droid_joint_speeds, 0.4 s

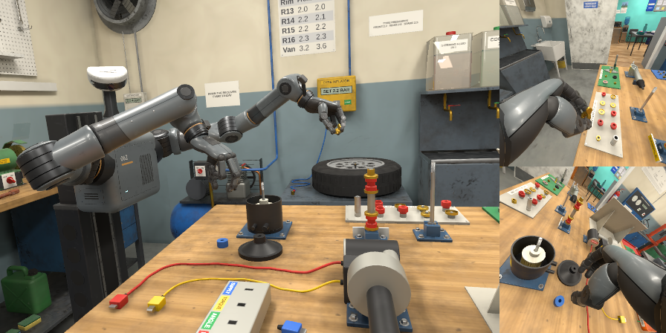R joints 70 79 -41 111 -109 92 -120, 536 -202 165, 0 0 -100, 96 -26 0, 40, tips 17 19 124, 26 75 124, 6 75 125, -13 40 66. L joints 86 42 -35 49 -128 73 -115, 799 149 266, 33 -46 -82, -81 -59 0, 8, tips 17 -32 124, 25 -59 125, 6 -55 124, -14 -43 56. Torso joints 571. Base. Camera 902 -1044 374, -32 93 -18, 95 31 -7

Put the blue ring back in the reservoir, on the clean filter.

[-0.41, 0.14, -0.12, 0.27, -0.23, -0.38, 0.23, 0.59, 0.000, 0.000, 0.000, 0.000, 0.000, 0.000, 0.000, 0.000, 0.000, 0.000, 0.000, 0.000, 0.00, 0.01, 0.00, 0.01, 0.00, 0.00, 0.00, 1.00, 0.000, 0.000, 0.000, 0.000, 0.000, 0.000, 0.000, 0.000, 0.000, 0.000, 0.000, 0.000, 0.000, 0.000, 0.000, 0.000]
